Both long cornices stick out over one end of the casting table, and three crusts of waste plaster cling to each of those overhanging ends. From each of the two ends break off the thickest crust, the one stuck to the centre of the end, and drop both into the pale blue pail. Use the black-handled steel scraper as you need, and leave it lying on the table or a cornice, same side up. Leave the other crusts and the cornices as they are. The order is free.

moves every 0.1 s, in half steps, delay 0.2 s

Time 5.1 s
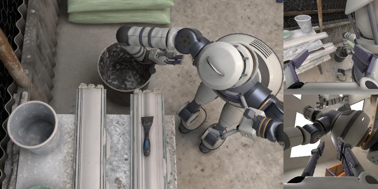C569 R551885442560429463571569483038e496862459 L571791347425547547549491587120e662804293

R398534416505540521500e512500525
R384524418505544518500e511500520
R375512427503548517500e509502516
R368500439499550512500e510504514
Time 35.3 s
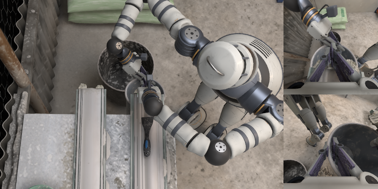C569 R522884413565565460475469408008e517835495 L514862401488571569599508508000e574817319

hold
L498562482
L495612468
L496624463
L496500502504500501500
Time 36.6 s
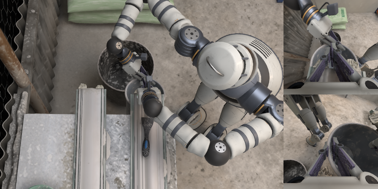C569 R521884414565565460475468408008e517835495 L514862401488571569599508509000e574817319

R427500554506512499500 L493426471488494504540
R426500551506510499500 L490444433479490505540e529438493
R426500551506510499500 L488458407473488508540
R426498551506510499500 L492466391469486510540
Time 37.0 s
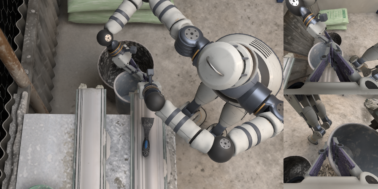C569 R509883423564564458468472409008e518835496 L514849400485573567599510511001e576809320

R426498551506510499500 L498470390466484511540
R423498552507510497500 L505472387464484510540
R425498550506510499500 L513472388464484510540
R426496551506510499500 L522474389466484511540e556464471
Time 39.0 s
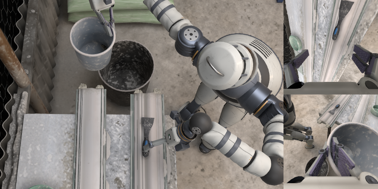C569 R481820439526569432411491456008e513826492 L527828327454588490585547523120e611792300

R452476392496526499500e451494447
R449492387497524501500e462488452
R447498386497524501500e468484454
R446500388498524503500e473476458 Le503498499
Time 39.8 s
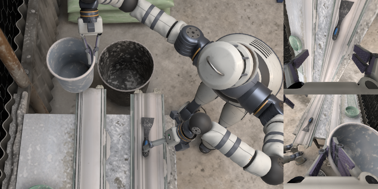C569 R465810401503568427401493490008e496821473 L527828327454588490585547523120e611792300

R444500391499524502500
R444500391498524503500
R444500391498524503500e478480412
R442500390498522503500
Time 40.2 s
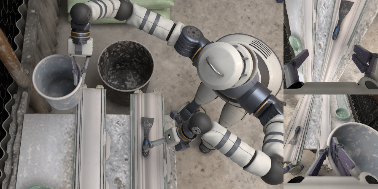C569 R454810380493568427400493504008e491817459 L527828327454588490585547523120e611792300

R442504393498522503500
R446510398499520504500
R454522411499518504500
R465538427
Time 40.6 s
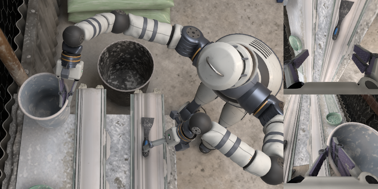C569 R443810359483568429402494517008e487812442 L527828327454588490585547523120e611792300

R475548444499506502500
R482552459e495524472
R488550468501502503500e493526478
R490542479
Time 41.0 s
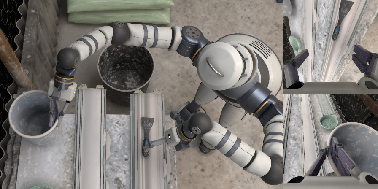C569 R436816345477568430403493525008e487812430 L527828327454588490585547523120e611792300

R495530489
R498512496
hold
hold
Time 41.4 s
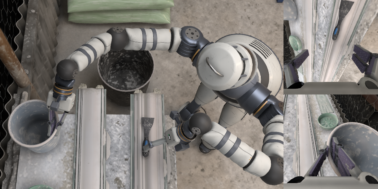C569 R434824340476567430404492526008e487816427 L527828326454588490585547523120e611792300

R501500498502500501500
hold
R500500500502500501537
R499498502500500500500
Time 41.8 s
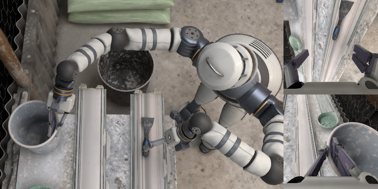C569 R434825340476568431404492526008e487816427 L527828327454588490585547523120e611792300

R501496503500500500540
R505478513499500502540
R508456527499500502540
R513440538500500500533
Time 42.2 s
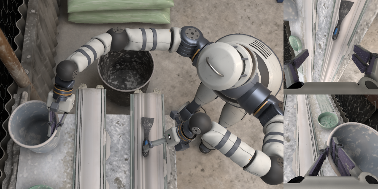C569 R434825340476568431404493526010e487816427 L527828327454588490585547523120e611792300

R513436541500500500540
R523434545500500500540
R530434552500500500540
R540434559501500498535e506480538
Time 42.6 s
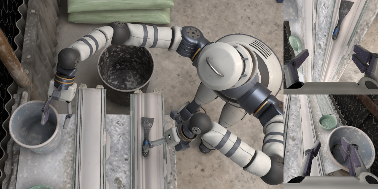C569 R437814347475567430404492526072e487812430 L527828326454588490585547523120e611792300

R544440559e506484538
R533458544
R516480523
hold
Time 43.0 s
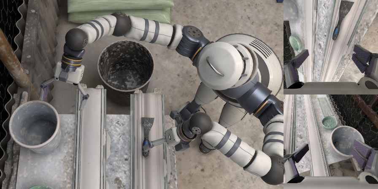C569 R444801358475567430404492527119e489808438 L527828327454588490585547523120e611792300

hold
R501502498
hold
hold
hold
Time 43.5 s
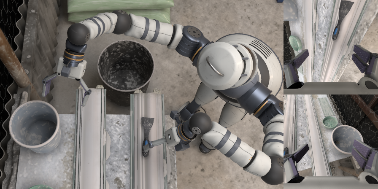C569 R445800359476568431404492526119e489807439 L527828327454588490585547523120e611792300

hold
hold
hold
hold
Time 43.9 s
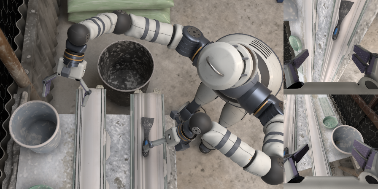C569 R445800359476568431404492526119e489807439 L527828327454588490585547523120e611792300

hold
hold
hold
hold
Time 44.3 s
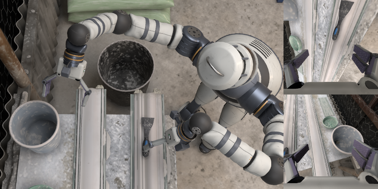C569 R445800359476568431404492526119e489807439 L527828327454588490585547523120e611792300

done
